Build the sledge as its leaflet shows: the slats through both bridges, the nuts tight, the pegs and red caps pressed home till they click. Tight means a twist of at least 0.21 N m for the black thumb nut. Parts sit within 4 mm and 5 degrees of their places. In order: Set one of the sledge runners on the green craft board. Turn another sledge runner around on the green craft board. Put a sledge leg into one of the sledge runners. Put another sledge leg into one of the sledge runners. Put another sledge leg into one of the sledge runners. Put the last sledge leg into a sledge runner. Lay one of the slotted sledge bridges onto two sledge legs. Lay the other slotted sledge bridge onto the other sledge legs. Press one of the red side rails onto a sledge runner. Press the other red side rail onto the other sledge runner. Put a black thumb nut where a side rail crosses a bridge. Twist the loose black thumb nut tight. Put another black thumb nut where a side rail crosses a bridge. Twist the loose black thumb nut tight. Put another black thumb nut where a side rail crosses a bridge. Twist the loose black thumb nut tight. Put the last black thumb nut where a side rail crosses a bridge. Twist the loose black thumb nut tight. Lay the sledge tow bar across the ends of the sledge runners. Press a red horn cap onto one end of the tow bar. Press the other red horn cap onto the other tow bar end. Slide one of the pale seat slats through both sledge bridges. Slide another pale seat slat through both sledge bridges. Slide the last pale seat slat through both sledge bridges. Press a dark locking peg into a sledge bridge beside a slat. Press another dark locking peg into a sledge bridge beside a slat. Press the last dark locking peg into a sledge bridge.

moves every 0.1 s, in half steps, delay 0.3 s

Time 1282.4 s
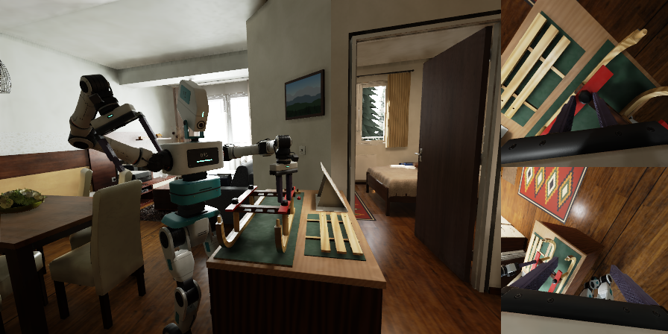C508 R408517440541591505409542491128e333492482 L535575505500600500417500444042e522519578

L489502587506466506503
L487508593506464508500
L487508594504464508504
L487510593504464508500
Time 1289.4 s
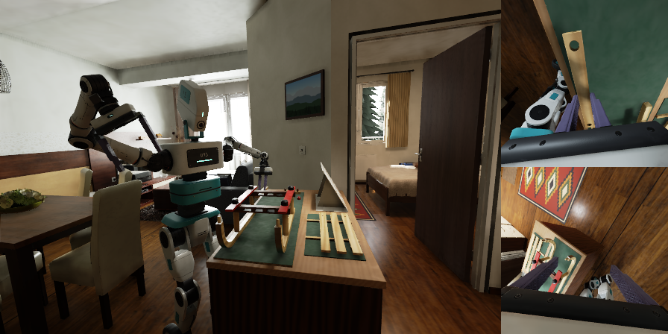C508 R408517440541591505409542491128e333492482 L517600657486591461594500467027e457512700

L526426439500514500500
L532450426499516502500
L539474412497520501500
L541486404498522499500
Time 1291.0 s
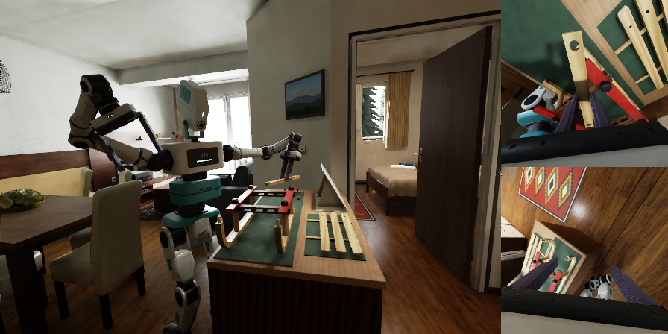C508 R408516440541591505409541491128e333492482 L547568585466591475561501421027e528533658

hold
hold
hold
hold
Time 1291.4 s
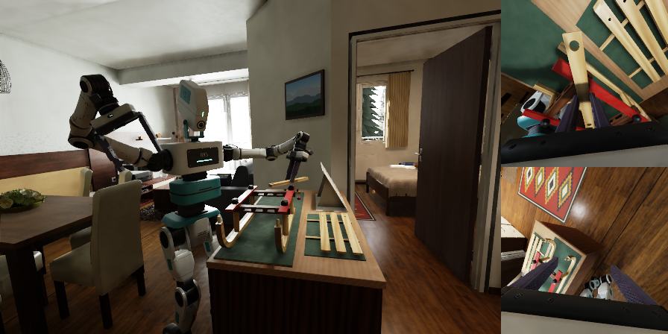C508 R408517440541591505409542491128e333492482 L552568573464591478553501415027e534533644

B500500494
B500500484
B500500473
R498500499 L499498497 B500500463
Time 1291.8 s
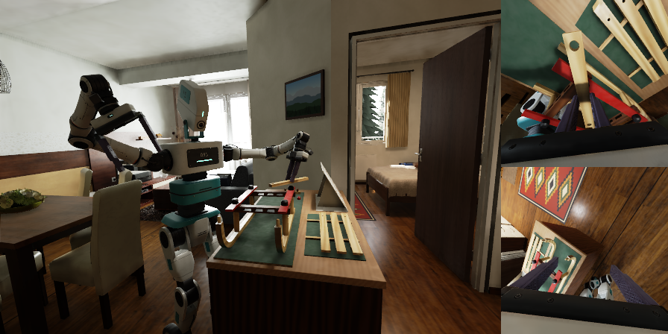C508 R408517440541591505409542491128e333492482 L552568573464591478553500415027e534533644

R498500499 B500500454
B500500445
R497500501 L501500498 B500500438
B500500432
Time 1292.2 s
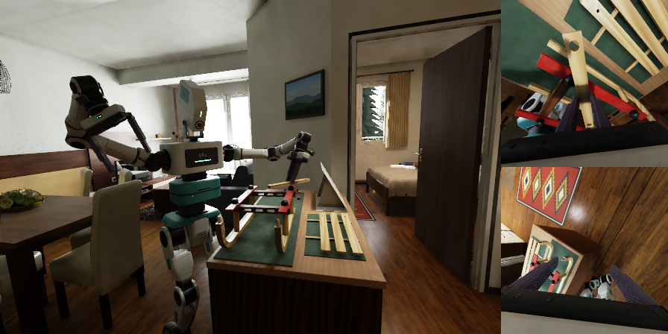C508 R397517440542591502409542498128e325492488 L551568562463591481546500411027e538533635

R498500499 B500500427
R498500499 L498500499 B500500424
B500500423
B500500423
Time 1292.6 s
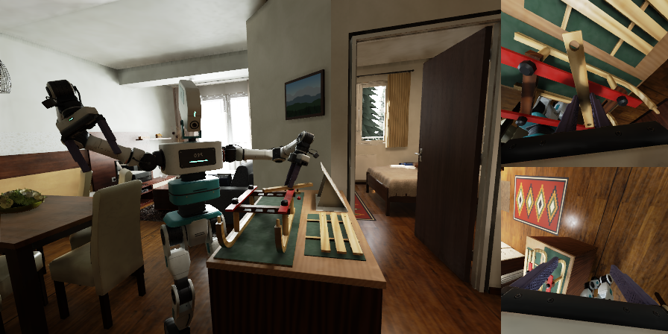C508 R369517445541591494410542515128e307493505 L543568536460591488529500404027e544533609

B500500425
B500500428
B500500433
B500500440
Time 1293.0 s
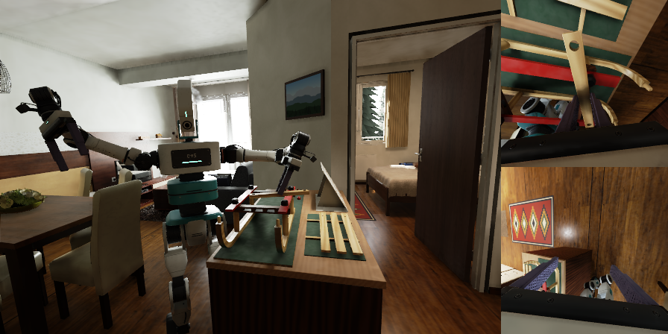C508 R336517459539591485417542536128e290493531 L527568505458591498505500400027e545533576

B500500448
L502498501 B500500456
B500500465
R503500499 L502500501 B500500476
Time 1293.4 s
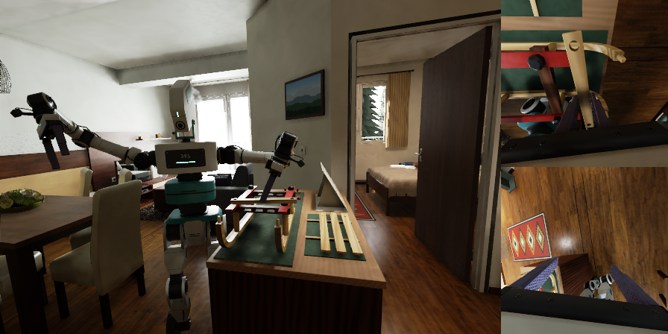C508 R311517477535591477426542553128e281493557 L507568483459591507484501401027e539533548

L502500501 B500500487
R503500499 L504500501
hold
hold
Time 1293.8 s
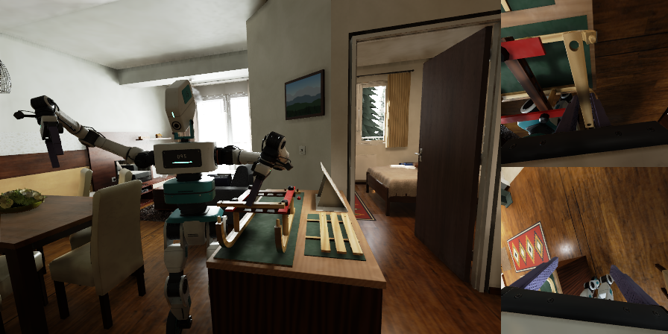C508 R299517488532591473432542560128e278493571 L494568472460591511474500404027e534533534

R500500500
hold
hold
hold
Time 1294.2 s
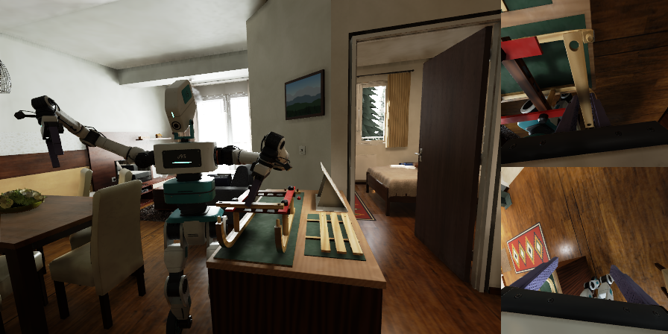C508 R299517489532591473433542561128e278492572 L494568472460591511473500404027e534533534

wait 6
L499508491
L495516484
L492522480
L494522479500498500500
L494520479
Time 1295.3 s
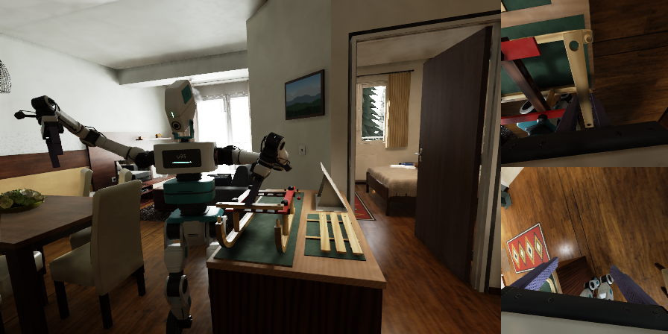C508 R299517489532591473433542561128e278492572 L494569471460591511473500404027e534533533

L493520481
L495520488
L500518494
L501516498
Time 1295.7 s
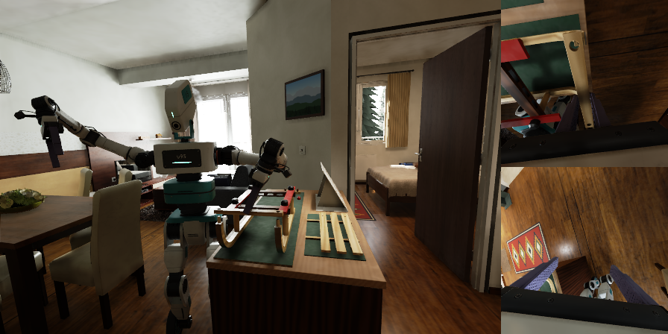C508 R299517489532591473433542561128e278492572 L492574466460591512474501404027e531534530

L500514500
L499510502
hold
hold
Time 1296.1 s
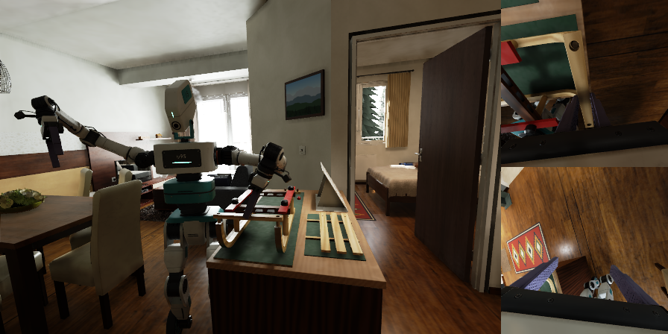C508 R299517489532591473433542561128e278492572 L492578465460591511473500404027e530536529

L499510502
L499520502
L499522502
L499516502
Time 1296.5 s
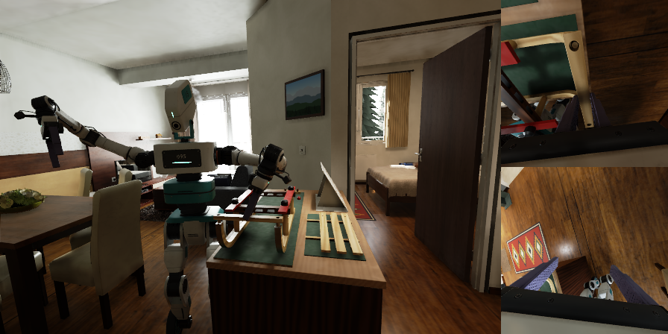C508 R299517489532591473433542561128e278492572 L492579465460591511473500404027e531536529

L499508502
hold
L499502502
hold
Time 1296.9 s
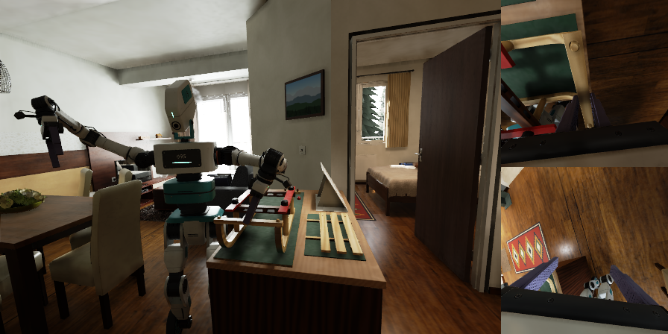C508 R299517489532591473433542561128e278492572 L492583465460591511473500404027e531538530

L499502502500498500513
hold
hold
hold
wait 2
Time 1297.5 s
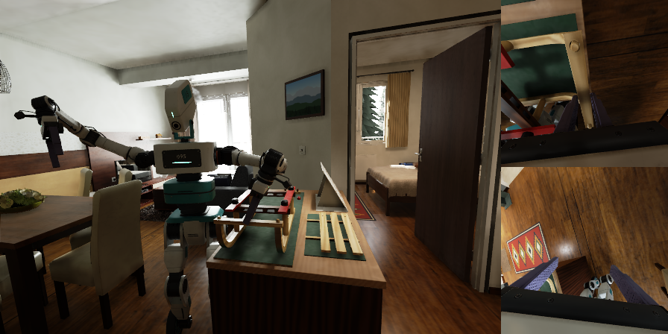C508 R299517489532591473433542561128e278492572 L492583465460591511474500404040e531538530

L505478504
L512458510501496498500
L527458528500488494500
L542470545499480491500
L556480560497476489500
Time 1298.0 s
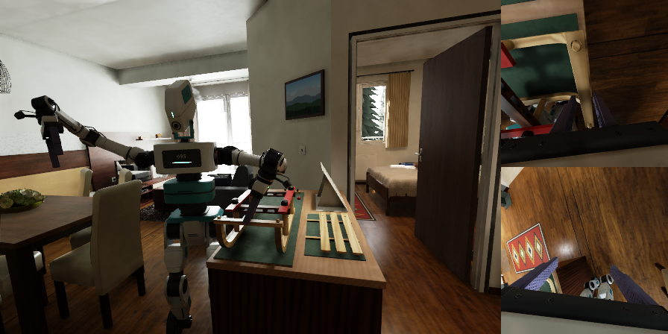C508 R299517489532591473433542561128e278492572 L492581465460591511474500403040e531537531

L565486571499472489503
L567486574500470487500
L567486572502470488504
L567488574502472488500
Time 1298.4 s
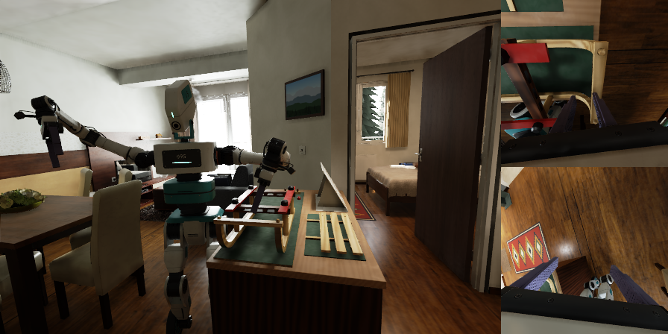C508 R299517489532591473433542561128e278492572 L501574475465594504488500401040e539533542

L569488574502472488500
L569490574504470487500
L569492574506470487500
L568496576506470487500
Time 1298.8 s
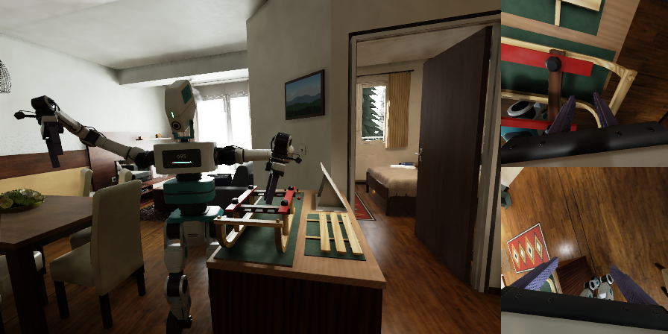C508 R299517489532591473433542561128e278492572 L518571493475597496513499401044e546525570

L570500577506470487500e488476578
L569500574506472487500
L563500571506474489500
L549502558505478491500
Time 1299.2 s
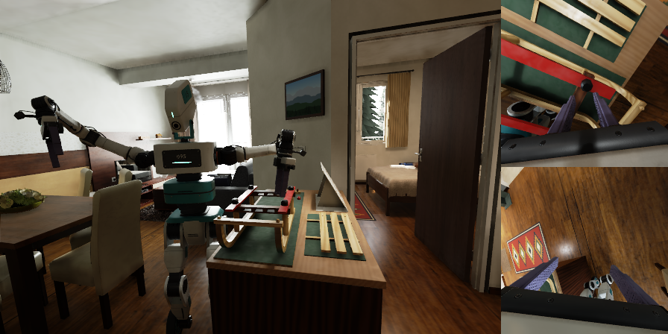C508 R298517489532591473433542561128e278492572 L531570508485599495534500406044e545519585

L534500538504486493500
L517500518503494497500
hold
hold
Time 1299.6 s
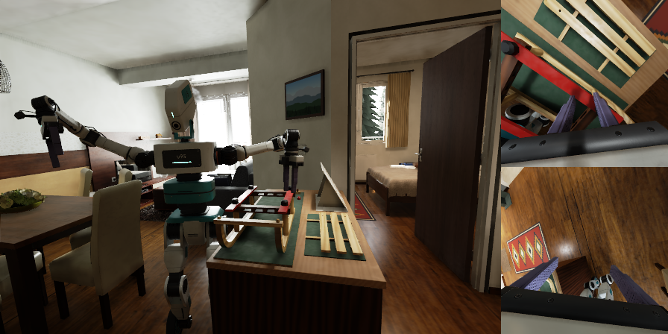C508 R298517489532591473433542561128e278492572 L546570524494600496553500415044e541514601

L500500500
B500500501
B500500509
B500500523
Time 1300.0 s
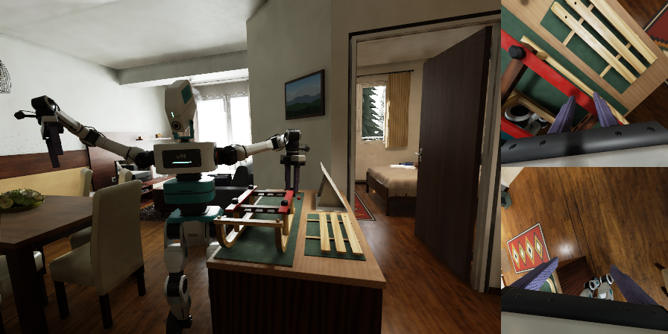C508 R298517489532591473433542561128e278492572 L547570525495600497554500416044e541514601

R503500499 L502500501 B500500538
L501500503500498500500 B500500551
L501500503 B500500561
R501500498 B500500567
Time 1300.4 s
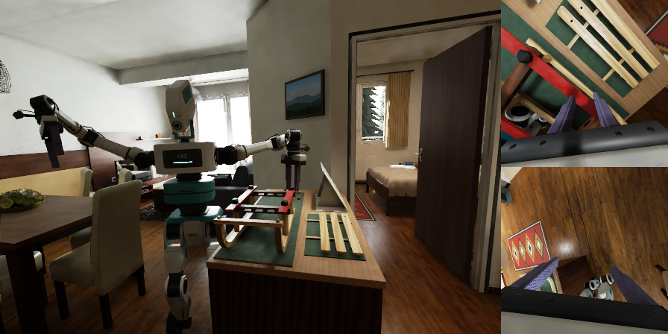C508 R303517483533591475430542558128e279492568 L550570532495600497558500418044e540514605

B500500568
B500500564
B500500556
B500500546
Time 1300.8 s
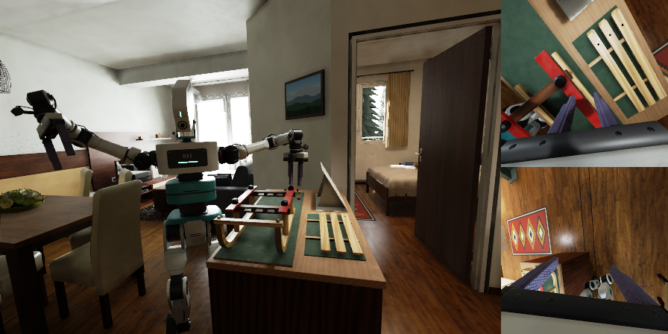C508 R329517463538591483419541541128e288492538 L559570564496600496575500434044e532513635

B500500532
R497500501 L501500498 B500500516
L499500496
R497500501
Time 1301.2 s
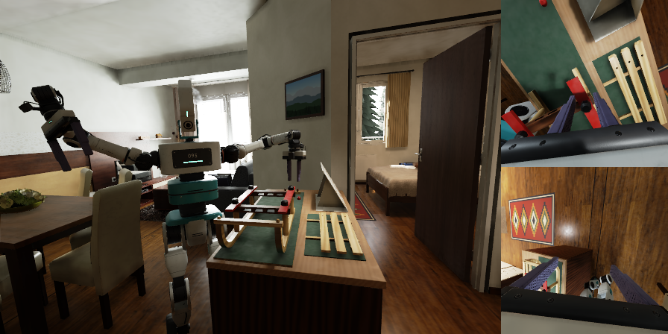C508 R347517453539591488414541530128e295492524 L561570585497600495583500444044e526513650

hold
hold
L501500504
L509504526503492499500
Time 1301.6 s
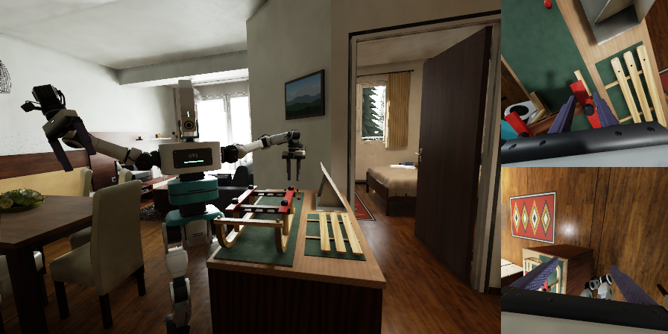C508 R348517453540591488414542529128e296492521 L561570586497600495584500446044e524514653

L517508552506484496500
L524512577510476495500
L528514597512472495500
L530516604513470494500
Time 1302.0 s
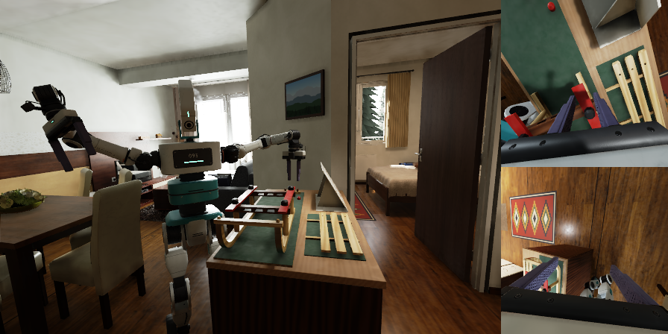C508 R349517453540591488414542529128e296492521 L562570590498600497586500449044e523513654

L530516604513468494500e468490521
L532514605514468496500e476494515
L530514604514470496500e482494511
L528516603515470499500
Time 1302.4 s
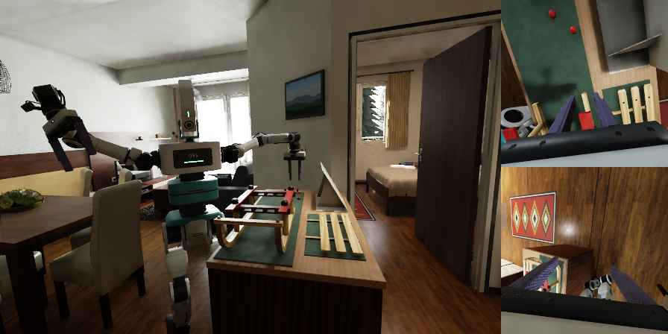C508 R349517453540591488414542528128e296492521 L569574612502600506595500469044e515509660

L530514604515468499500
L530514604515468499500
L528514603515470499500
L527514601515470500500
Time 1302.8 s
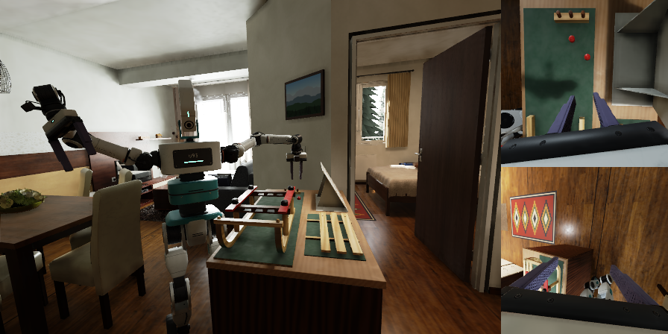C508 R349516453540591488414542528128e296492521 L575577635500599516600501493044e511508663

L524514596515472500500e518506489
L519510573511478499500e518510491
L513506546506486500500
L507504525504494499500
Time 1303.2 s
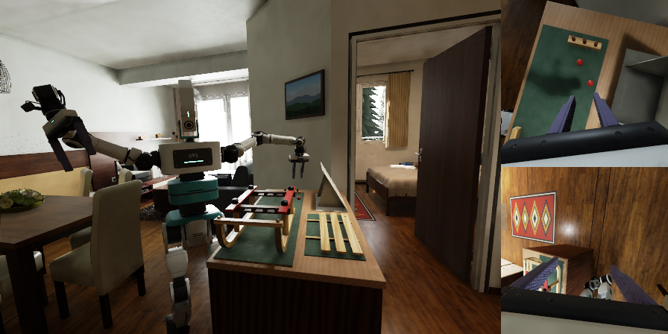C508 R349517453540591488414542528128e296492521 L582581660494596527598500519044e513507661

L505502510504498499500
hold
L500500500500500500500
hold
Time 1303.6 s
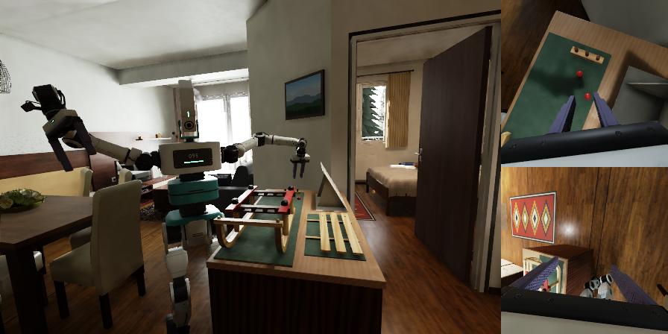C508 R349516453540591488414542528128e296492521 L584582667492595530597500526044e515508660

hold
hold
hold
hold
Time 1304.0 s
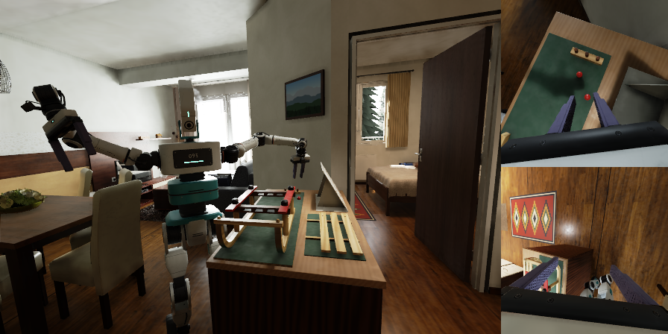C508 R349517453540591488414542528128e296492521 L584582667492595530597500526044e515508660

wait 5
L507516498
L511534497500502500500
L509550499
L504560499
L500566500
L500568500e511524497
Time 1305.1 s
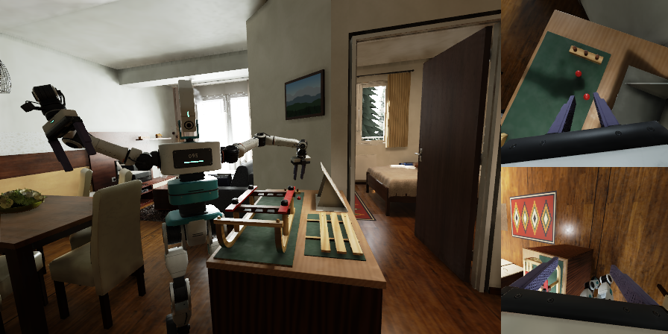C508 R348517453540591488414542528128e296492521 L585585667492595530597500526044e517509659

L501570498e511530497
L500570500
L500568500
L500566500
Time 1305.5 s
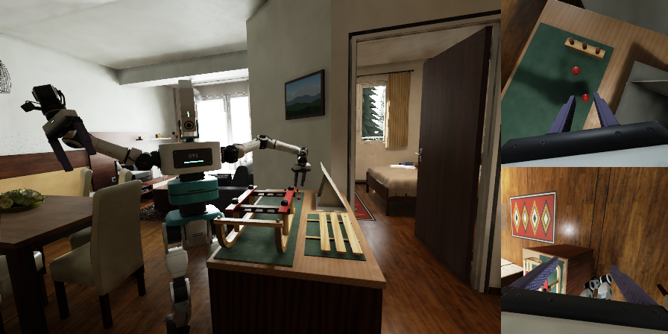C508 R349517453540591488414542528128e296492521 L585599667492595530597500525044e519514658

L501556498
L500542500
L500522500
L500506500
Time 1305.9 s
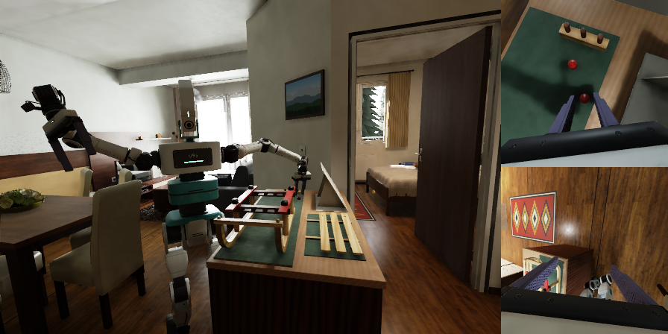C508 R349517453540591488414542528128e296492521 L585617667492595530597500525044e524520655

hold
L500500500500500500460
L500500500499500502460
L500500500499500502460
hold
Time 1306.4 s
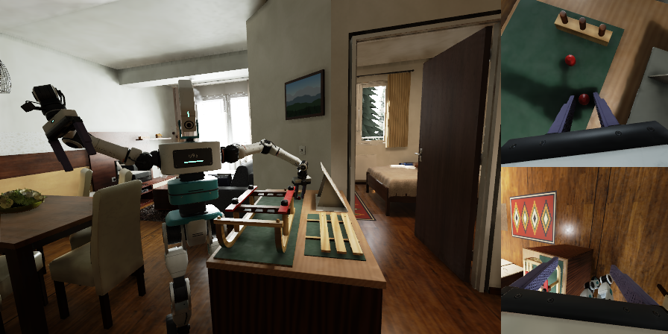C508 R349517453540591488414542529128e296492521 L585621667492595530597500525044e525521654

L500500500501500498466
hold
L499498502500500500500
hold
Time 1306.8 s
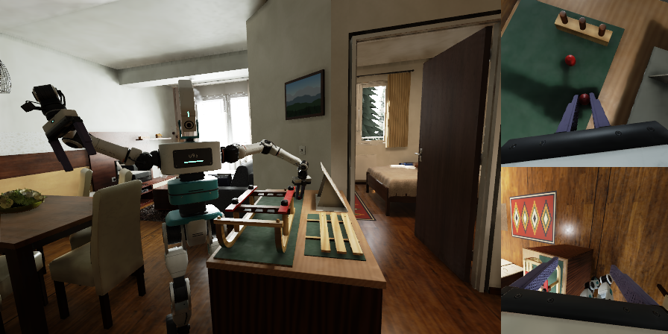C508 R349517453540591488414542528128e296492521 L585621667492595530597501525025e525521654

L500500500
hold
hold
hold
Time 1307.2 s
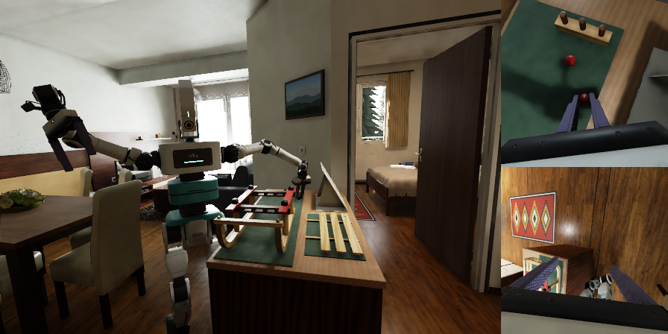C508 R349517453540591488414542528128e296492521 L585621667492595530597500525025e525521654

hold
L500472500
L500442500e482482515
L497416501e477478520
L498400499e476470517
L500392500e477464512
L498394499e483468507
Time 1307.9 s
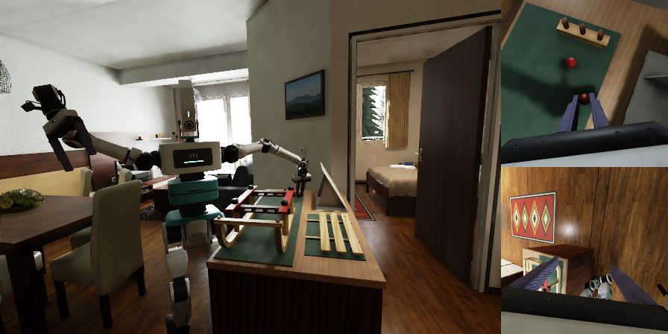C508 R349517453540591488414542528128e296492521 L585614667492595530597500525025e523519656

L493412489499498502500
L483432476499494502500
L468458448499488502500
L453480424502484501500
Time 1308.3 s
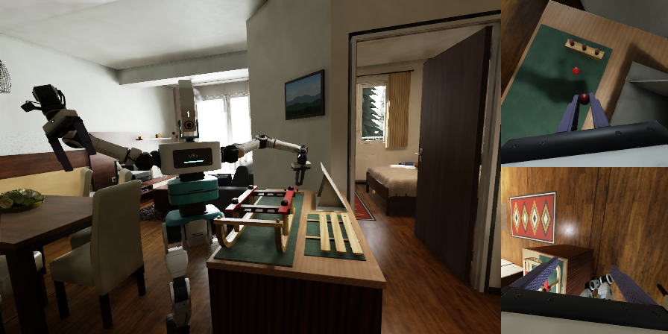C508 R349517453540591488414542529128e296492521 L585592667493595530597500525025e518511659

L444490413502482501500e487492506
L439492407499482502500
L440494405497480503500
L439496407497480501500
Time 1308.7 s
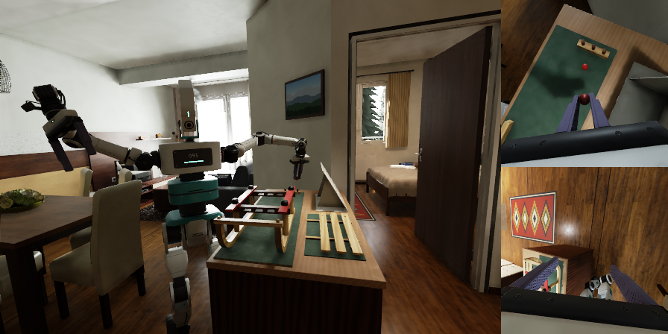C508 R349516453540591488414542528128e296492521 L579581656490595530595499533025e514506660

L440496405497480501500e508504496
L440494405499480502500e515494486
L441494403499482502500e520482477
L439494403499482502500
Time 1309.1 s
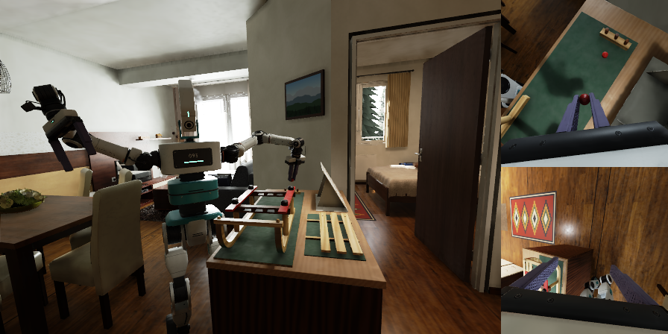C508 R349516453540591488414542529128e296492521 L565580636487595528589499546025e514505660

L439494403497480501500
L440496405497480503500
L440496405497480503500
L441494403499480502500
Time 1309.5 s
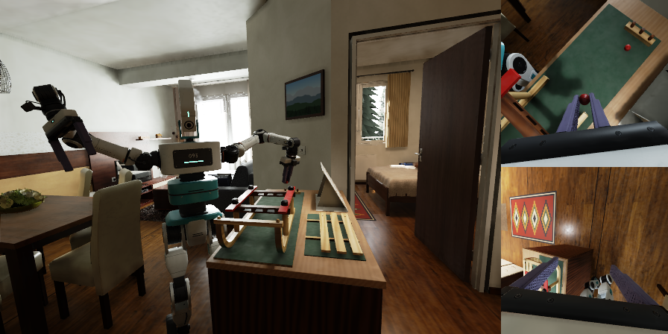C508 R349517453540591488414542529128e296492521 L552578615483595527582499557025e518503656

L441494403499480502500e550536455
L440496405497480501500e550544449
L442496406498480499500e551552441
L446496413499482502500
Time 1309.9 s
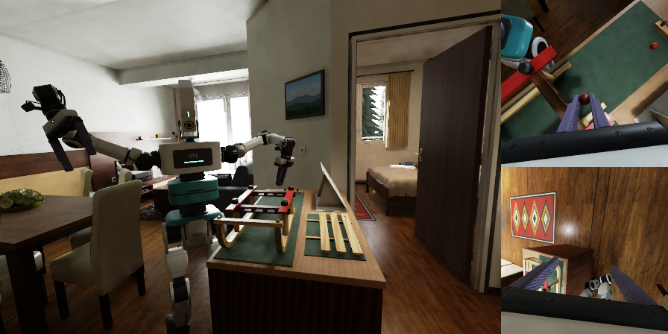C508 R349516453540591488414542528128e296492521 L539577594479595523572499569025e526506649

L467498445499490502500
L489500482
hold
hold
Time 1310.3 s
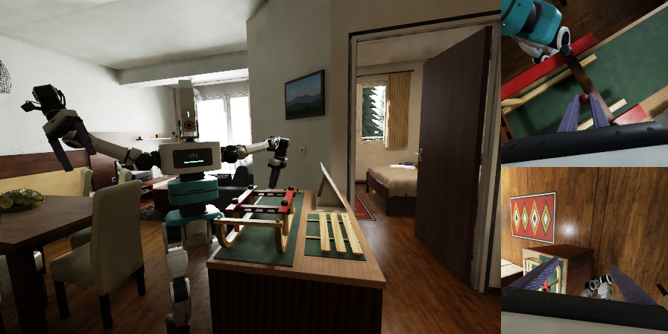C508 R349517453540591488414542529128e296492521 L526576574476595519562500579025e538518635

L475500460500492500500
L450498419500484500500
L443498404500482500500
L443496404500480500500
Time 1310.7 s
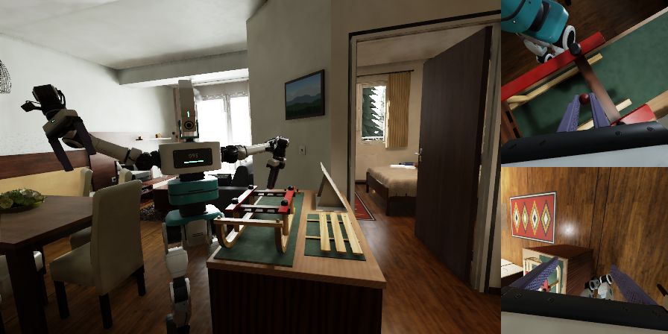C508 R349516453540591488414542528128e296492521 L524575571475595518560500580025e540522630

L440496405500480500500e512542390
L440496405499480502500e504512401
L442496406497480501500e500490410
L442496406498480499500e496482415
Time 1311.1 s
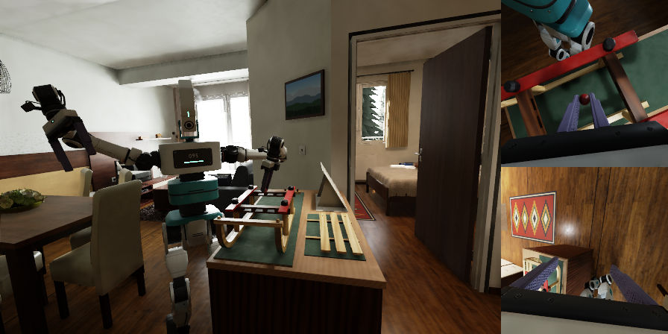C508 R349517453540591488414541529128e296492521 L513575552473595516550500587025e545535611

L442496406498480499500e487488408
L442498406497482501500e479498407
L443498404497482501500
L443496404497480501500
